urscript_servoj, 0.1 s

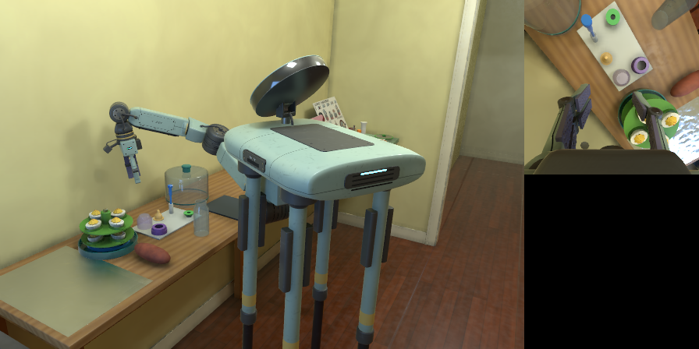R joints -5 116 -82 69 -67 115 -7, 633 353 202, -5 -15 -99, -100 7 4, 68. Torso joints 616. Base. Camera -940 686 755, 83 -46 -33, -48 -88 3
servoj([-0.0812, 2.0209, -1.4355, 1.2026, -1.1660, 2.0021, -0.1307])
rq_move(110)
set_torso([0.616])
set_base([0.000, 0.000, 0.0000])

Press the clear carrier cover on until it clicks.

servoj([0.0384, 2.0269, -1.4337, 1.3014, -1.2215, 2.0076, -0.4619])
set_base([0.000, 0.000, 0.0001])
